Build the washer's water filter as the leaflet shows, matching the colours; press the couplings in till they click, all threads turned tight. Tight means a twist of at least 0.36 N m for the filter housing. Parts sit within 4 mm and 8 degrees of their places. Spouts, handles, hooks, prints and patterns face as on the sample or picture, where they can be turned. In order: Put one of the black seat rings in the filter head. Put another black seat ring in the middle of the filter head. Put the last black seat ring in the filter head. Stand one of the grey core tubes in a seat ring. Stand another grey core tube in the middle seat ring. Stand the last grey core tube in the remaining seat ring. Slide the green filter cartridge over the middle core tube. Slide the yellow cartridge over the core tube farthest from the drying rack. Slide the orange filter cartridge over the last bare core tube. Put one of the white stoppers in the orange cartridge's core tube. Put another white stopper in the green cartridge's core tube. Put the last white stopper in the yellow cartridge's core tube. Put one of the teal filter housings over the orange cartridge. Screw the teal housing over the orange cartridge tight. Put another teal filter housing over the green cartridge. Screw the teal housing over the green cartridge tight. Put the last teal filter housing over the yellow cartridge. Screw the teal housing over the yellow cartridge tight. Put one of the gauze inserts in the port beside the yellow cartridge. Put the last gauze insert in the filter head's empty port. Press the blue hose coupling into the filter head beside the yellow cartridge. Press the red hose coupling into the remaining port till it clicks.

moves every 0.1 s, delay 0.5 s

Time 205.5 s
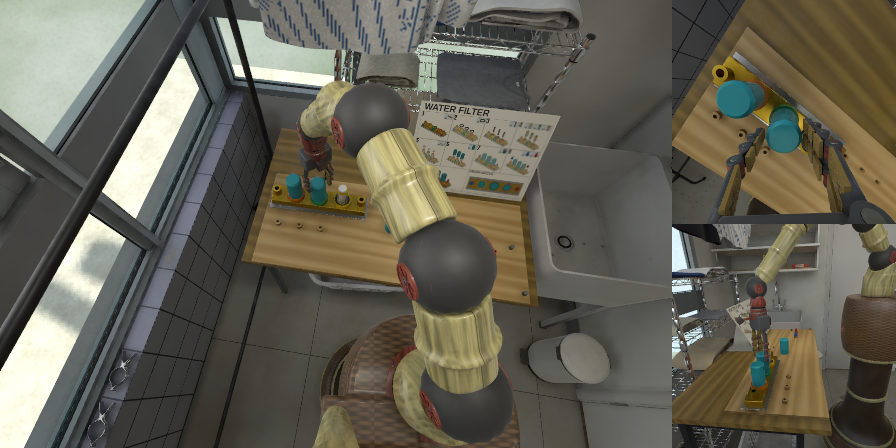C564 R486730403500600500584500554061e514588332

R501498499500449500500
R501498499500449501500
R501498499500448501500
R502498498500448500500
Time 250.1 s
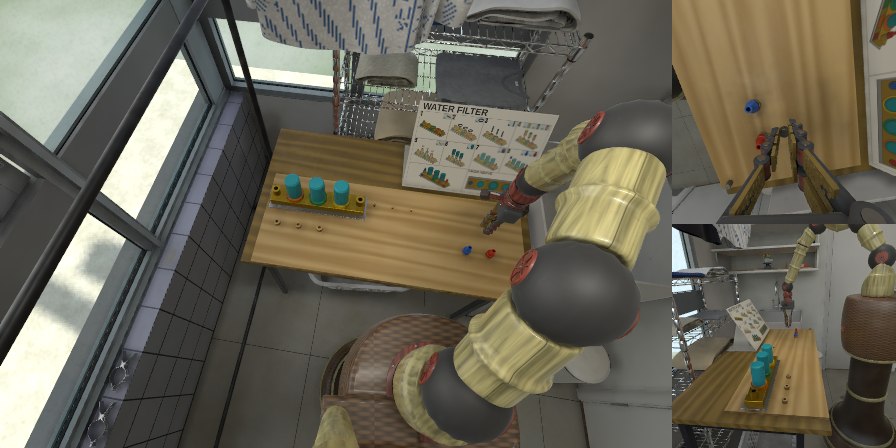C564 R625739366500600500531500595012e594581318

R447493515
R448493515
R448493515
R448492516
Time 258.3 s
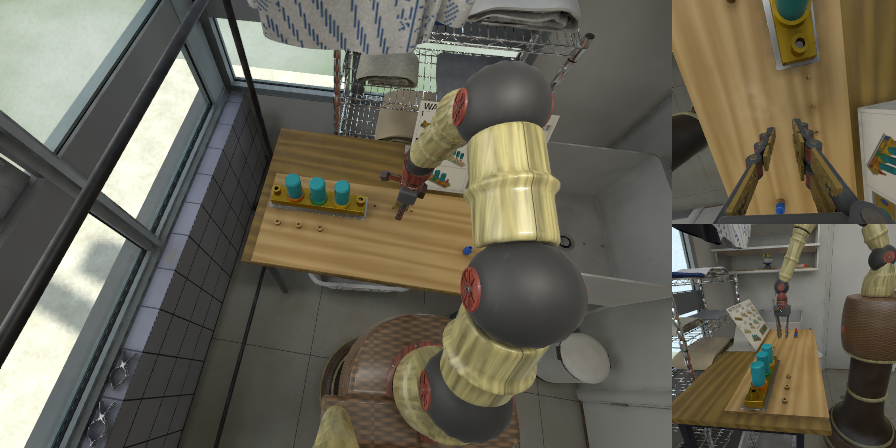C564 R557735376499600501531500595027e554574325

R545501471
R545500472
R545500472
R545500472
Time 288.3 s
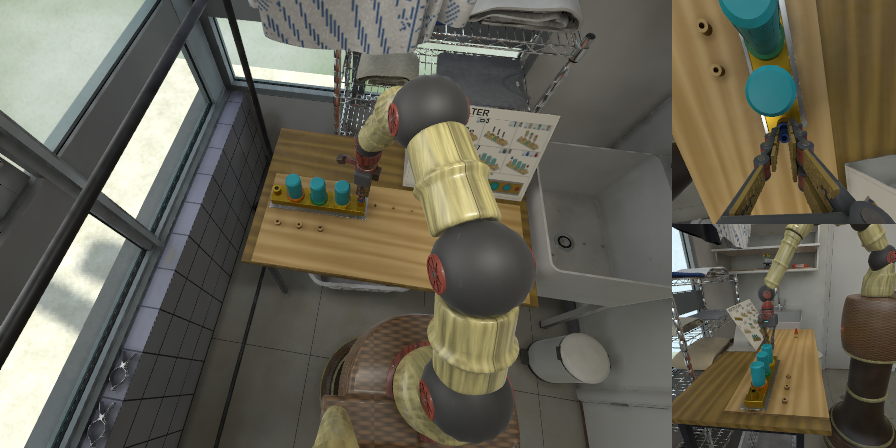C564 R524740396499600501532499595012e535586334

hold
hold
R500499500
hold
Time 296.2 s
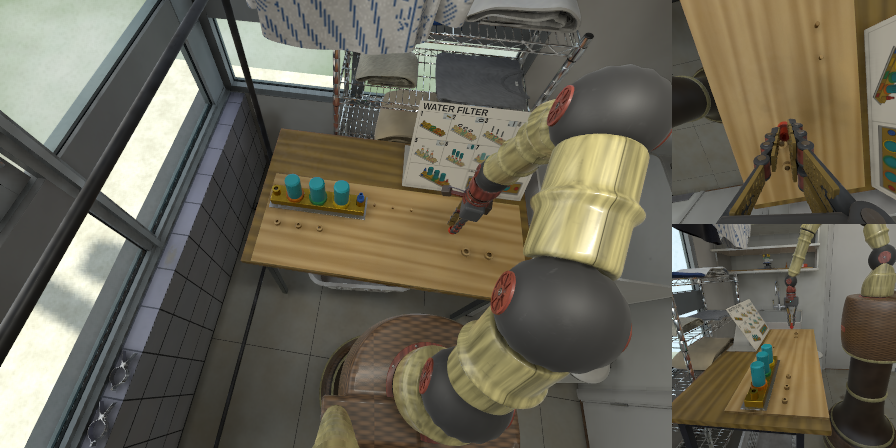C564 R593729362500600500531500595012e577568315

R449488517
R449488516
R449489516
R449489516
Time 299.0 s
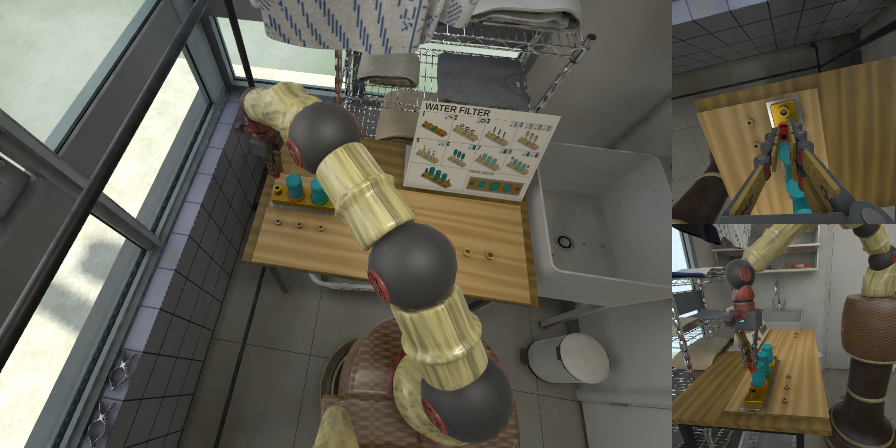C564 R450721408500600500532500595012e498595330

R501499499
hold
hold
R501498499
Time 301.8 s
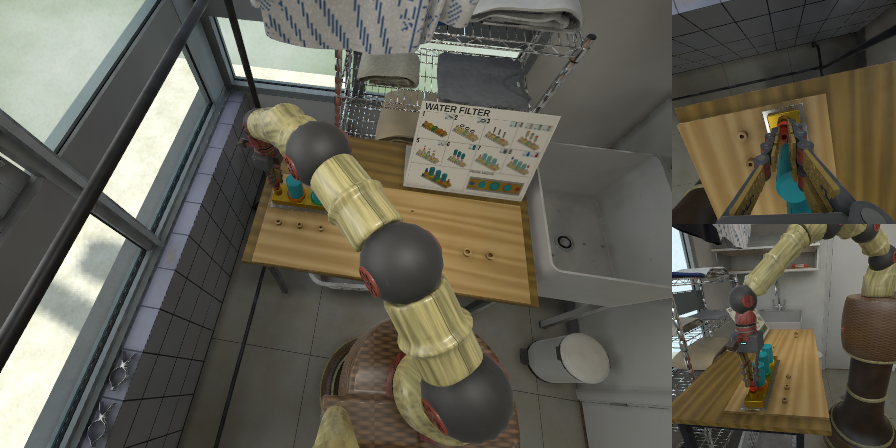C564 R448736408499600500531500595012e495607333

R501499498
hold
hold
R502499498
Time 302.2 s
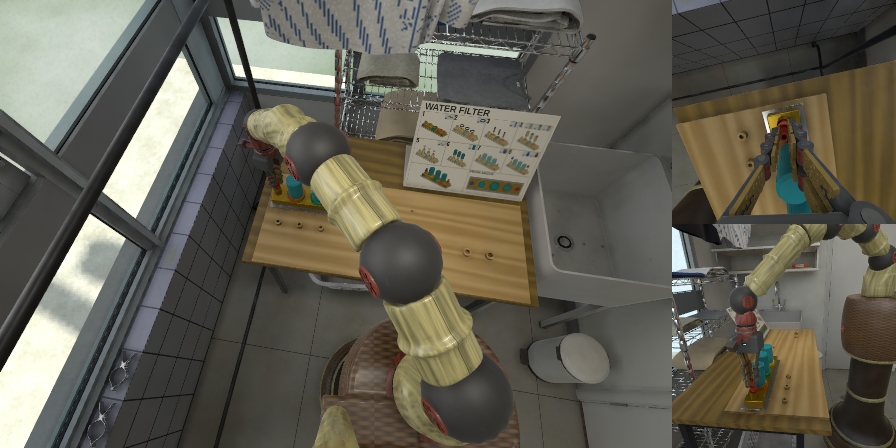C564 R448736408499600501531500595012e495608333

R502500497
R502501497
R502502497
R502504497
R502506497
R502507497
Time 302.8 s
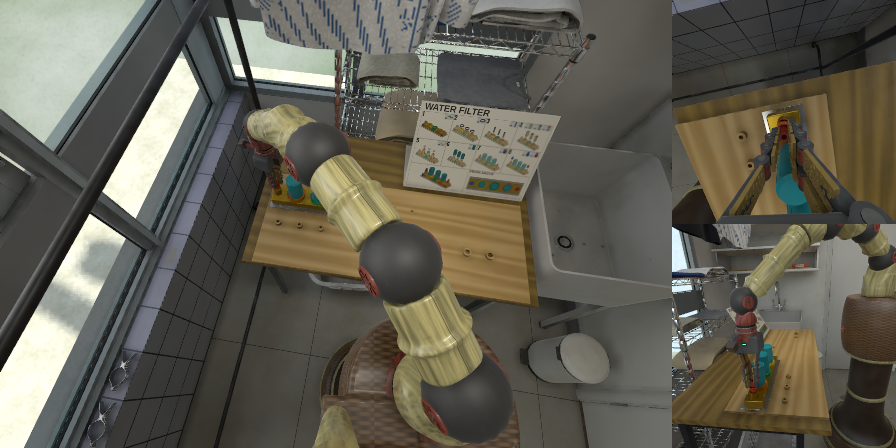C564 R448737408499600501531500595012e495608333

R502509497
R502511497
R502512496
R503514496
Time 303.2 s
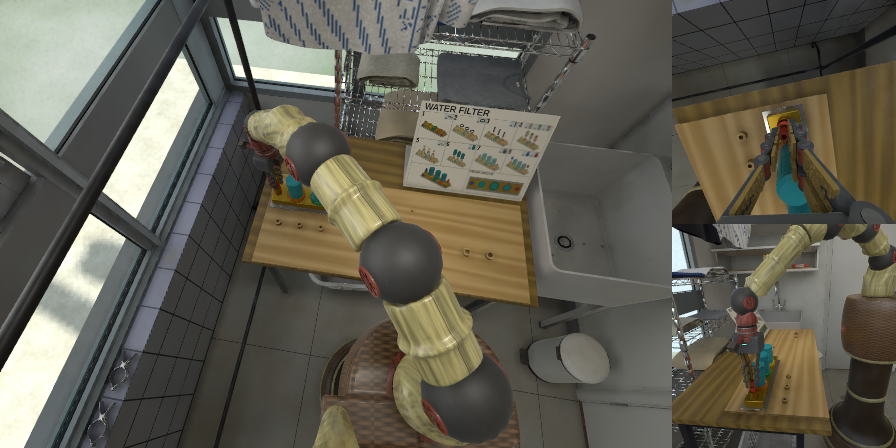C564 R448737408499600501532499595012e495608333

R503515496
R503516496
R503518495
hold
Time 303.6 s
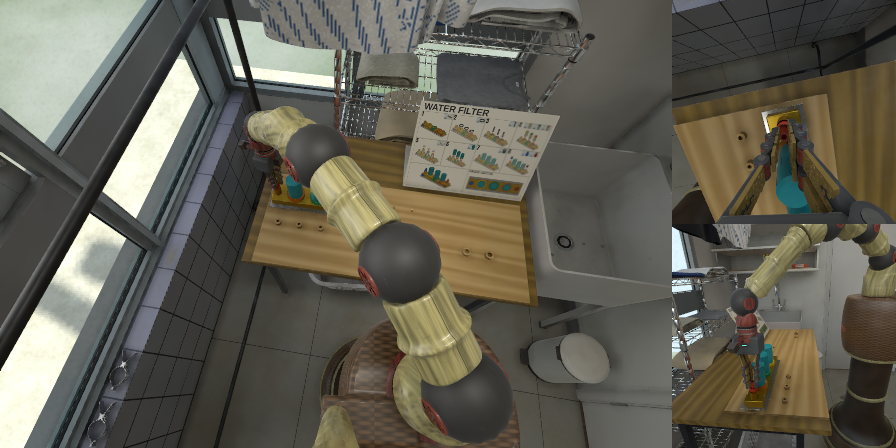C564 R447738409499600501532499595012e494610334

R503518495
hold
hold
R503519495
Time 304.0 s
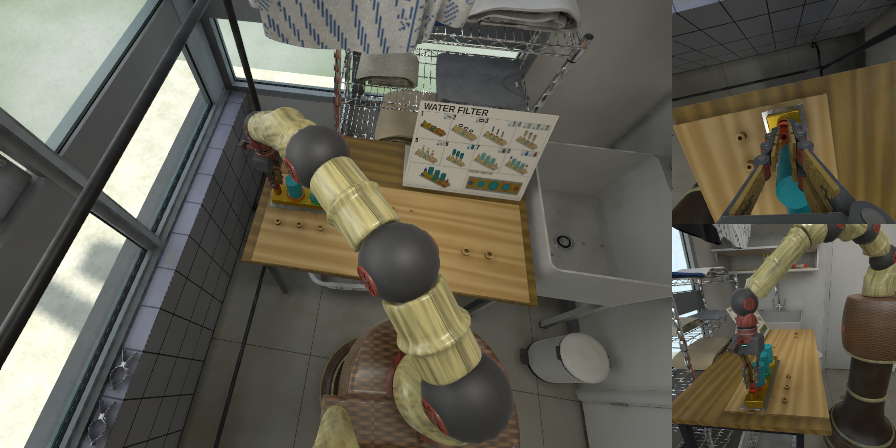C564 R447738410499600501531499595012e493611336

hold
R503520494
R503518494
R503517494
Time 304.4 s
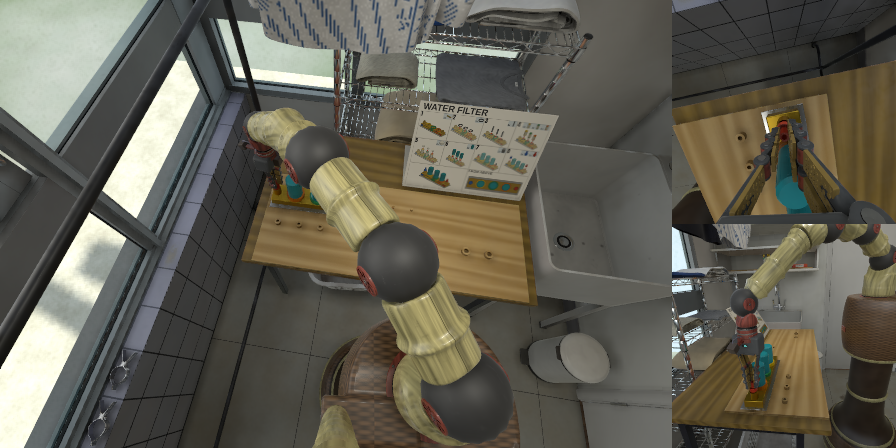C564 R446738410499600501531499595012e493611336

hold
hold
R503516495
R503514495
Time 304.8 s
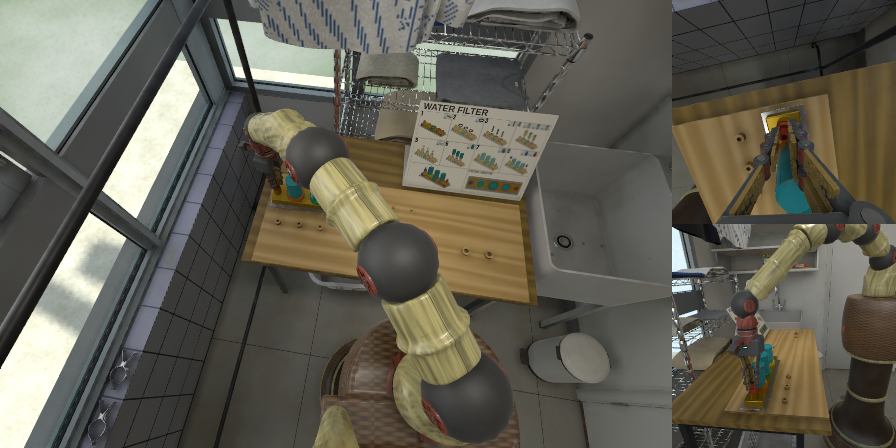C564 R446739410499600501531499595012e493612336

R503511495
R502508496
R502504497
R502501497
R501499497
R501498498
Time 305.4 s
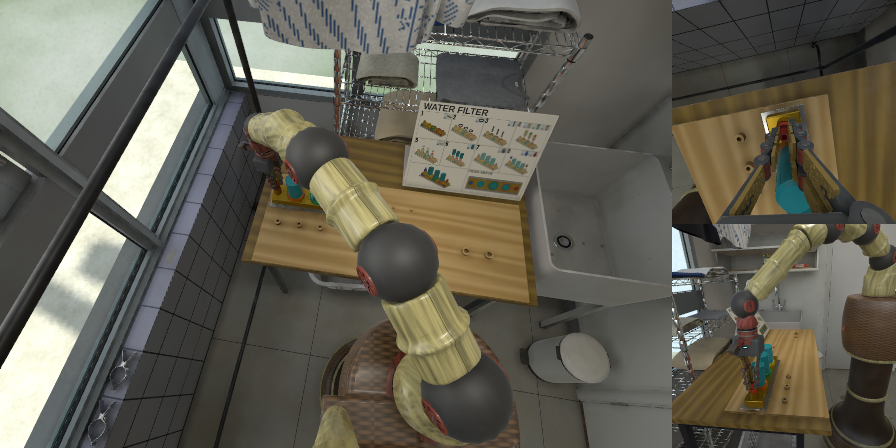C564 R446739410499600501531499595012e493612336

R501497498
R501496498
hold
hold
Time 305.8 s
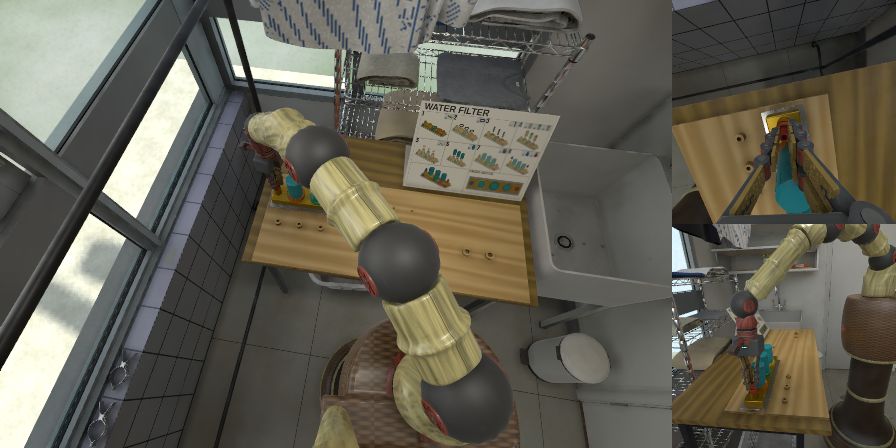C564 R447739409499600501531499595012e494610334

hold
R501496498500500500512
hold
hold
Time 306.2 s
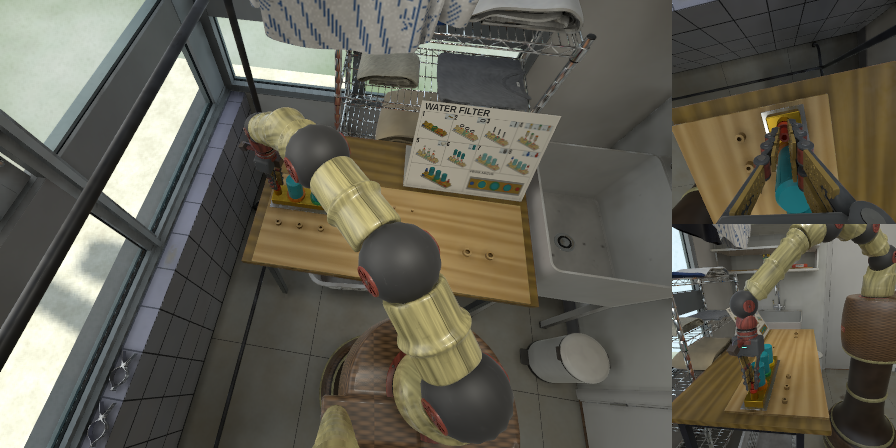C564 R448739408499600501531499595012e495610333

hold
hold
hold
hold
hold
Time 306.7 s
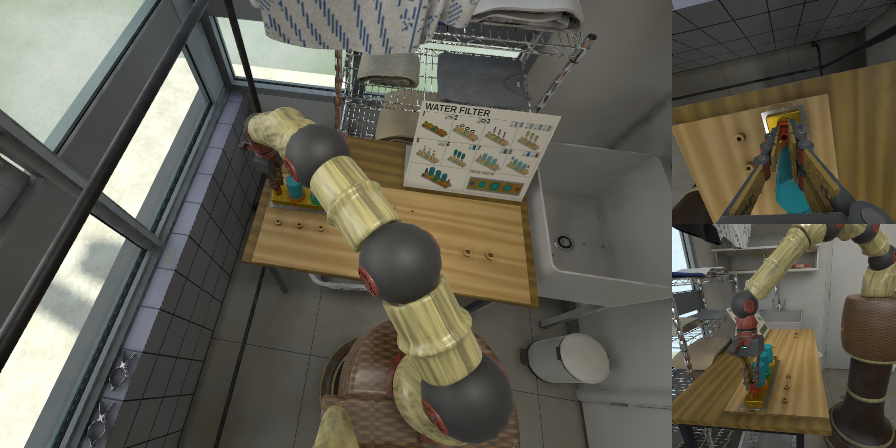C564 R448739408499600501531499595014e495609333

hold
R502493498
R502488498
R501478499
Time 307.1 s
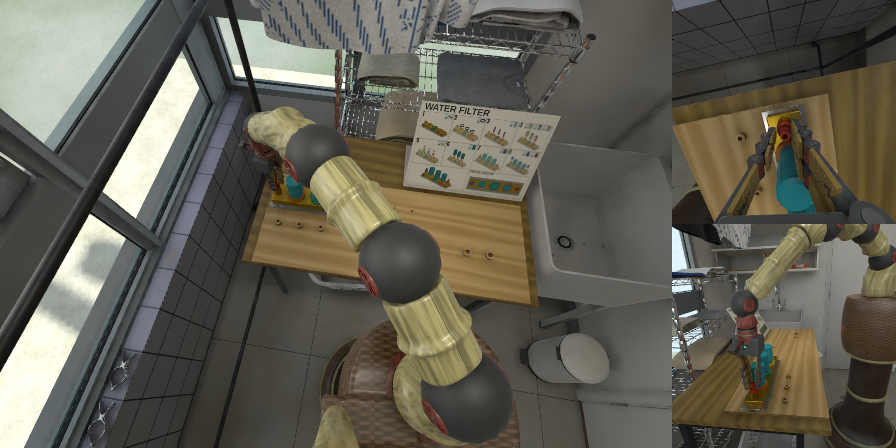C564 R448739408499600501531499595024e495609333

R501470498500500500540
R502460497500500501540
R504455494500500500540
R507453490500500500540
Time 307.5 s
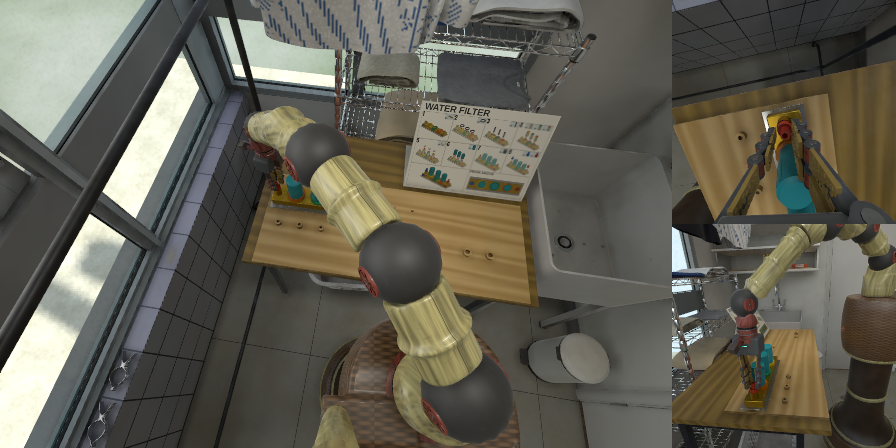C564 R448737408499600501531499595024e495609333

R510456484499500500540
R513464480499500500540
R515474478499500499540
R514485478499500499540
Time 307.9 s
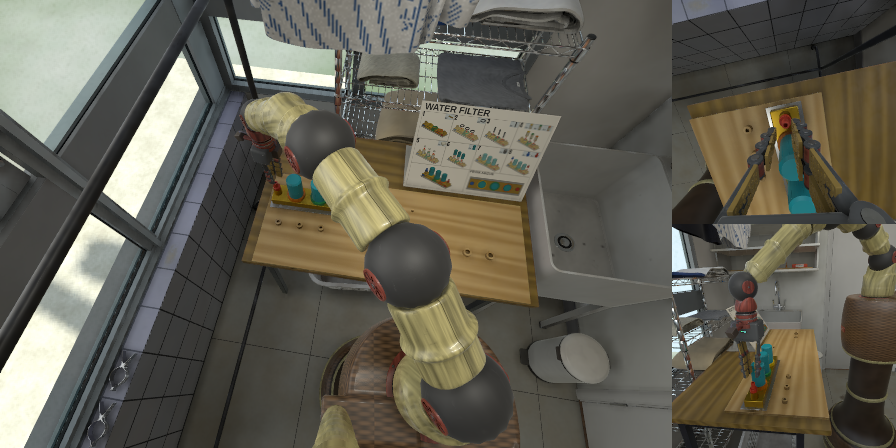C564 R449724407498600501531499595024e497599331

R512491481500500500540
R509496486500500500540
R506497492499500500540
R503498495499500499540
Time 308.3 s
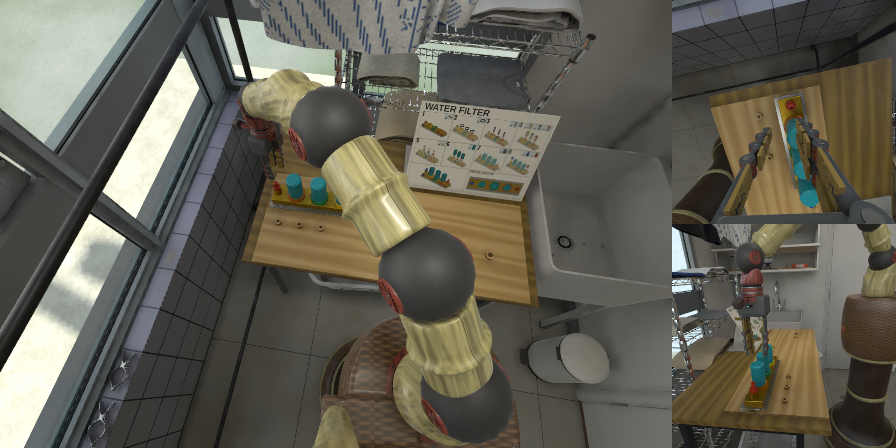C564 R452707401498600501531499595043e501583324

R501498498500500500540
R501498499500500500540
hold
hold
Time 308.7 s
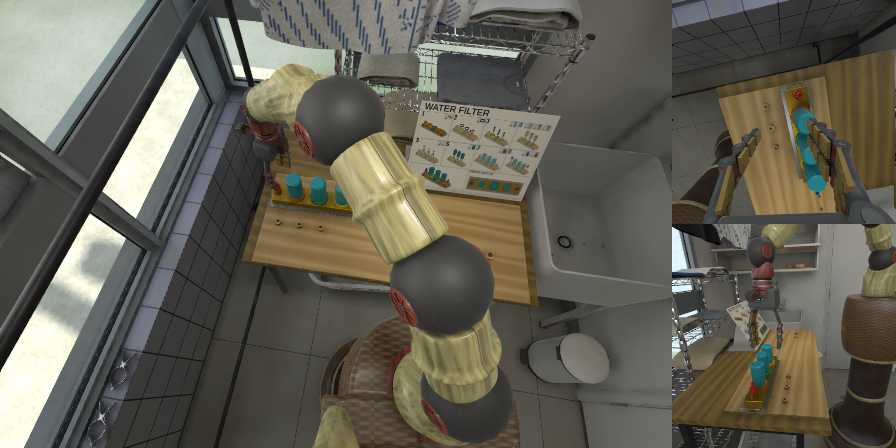C564 R457704394498600501531499595079e503575320

R501498498
hold
hold
hold
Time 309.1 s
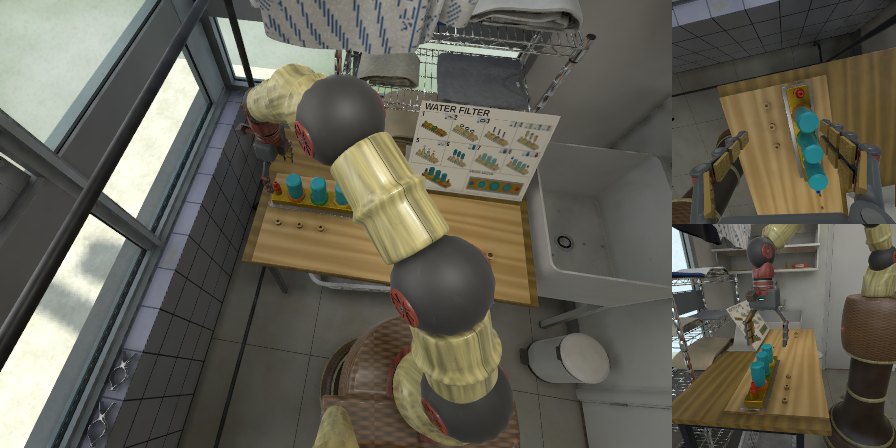C564 R457705393499600501531500595114e504574319

hold
hold
hold
hold
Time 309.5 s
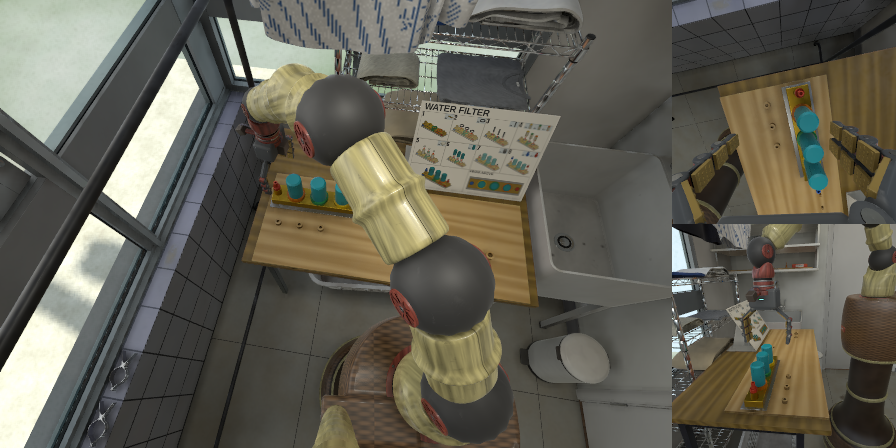C564 R457705393499600501531500595132e504574319

hold
hold
hold
hold
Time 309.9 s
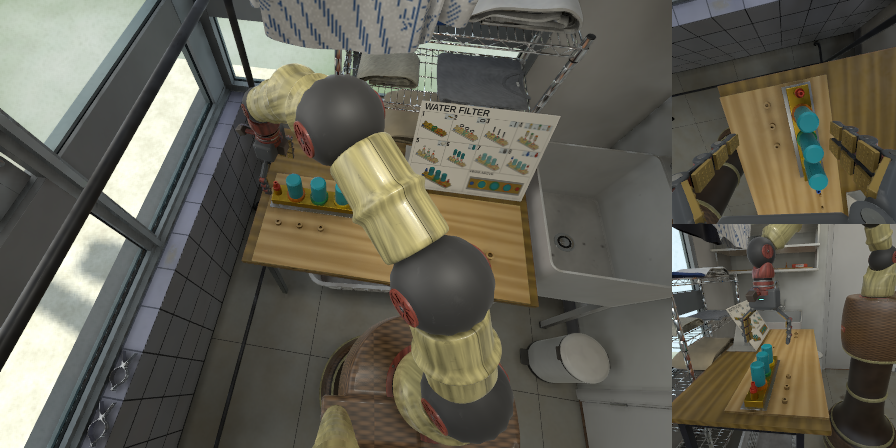C564 R457705393499600500531500595132e504574319

hold
hold
hold
hold
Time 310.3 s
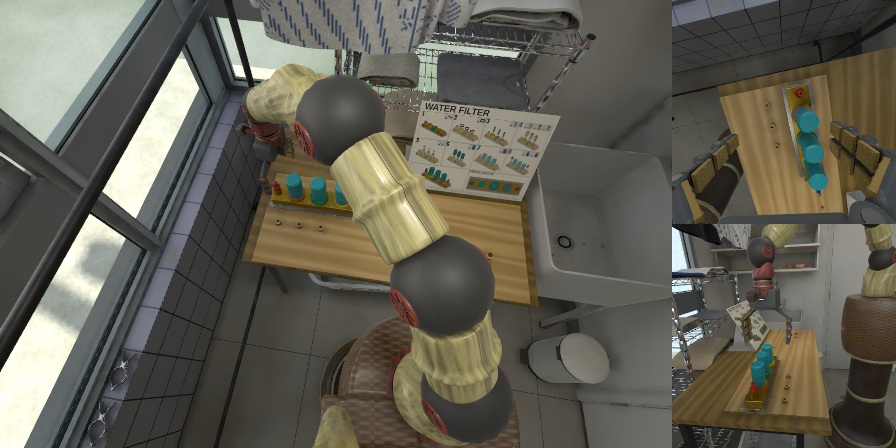C564 R457705393499600500531500595132e504574319

done
